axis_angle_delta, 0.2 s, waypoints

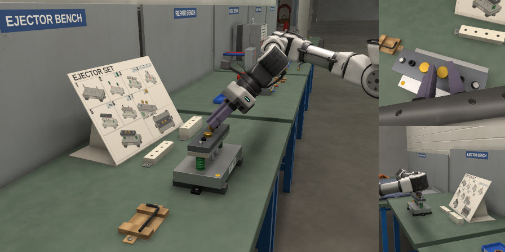R 603 374 144, 53 49 -69, 68 -73 0, 20. Base. Camera 158 1130 435, 54 -78 -32, -83 -56 -2

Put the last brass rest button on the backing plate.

position: 0.0 -0.1 -0.7; rotation: -0.78 0.39 -0.50 0.2; gripper: 0.0
base: 0.0 0.0 0.0
